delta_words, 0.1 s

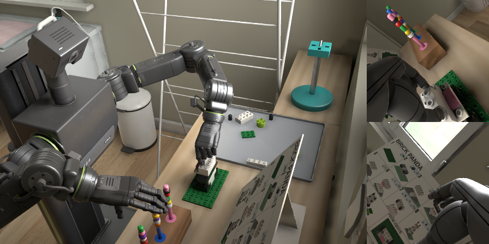R -129 569 460, 34 94 1, 94 -34 3, 81, tips 13 -10 103, 18 89 104, 3 90 105, -11 90 102, -24 88 86. L 4 748 782, 0 100 -1, 42 0 91, 18, tips 13 -18 104, 12 -60 105, 5 -38 53, -8 -36 47, -19 -35 43. Base. Camera 854, -5 61 79, 100 8 0

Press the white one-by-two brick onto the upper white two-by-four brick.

R right 0 L up 4 tipaway 0 open 4t500504500i500496500m500500500r500501500l500500500 B500500500
